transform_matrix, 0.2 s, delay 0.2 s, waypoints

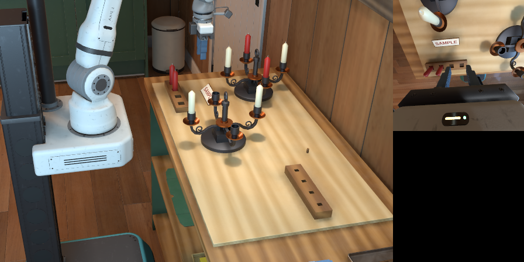R 458 210 218, -1 -1 -100, 0 -100 1, 36. Base. Camera -6 -1535 998, 22 83 -52, 97 -24 3
matrix: 1.000 0.002 -0.013 0.458 0.002 -1.000 -0.006 0.210 -0.013 0.006 -1.000 0.218; gripper: 0.036
base: 0.000 0.000 0.000

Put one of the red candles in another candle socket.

matrix: 1.000 0.002 -0.023 0.409 0.002 -1.000 0.003 0.312 -0.023 -0.003 -1.000 0.182
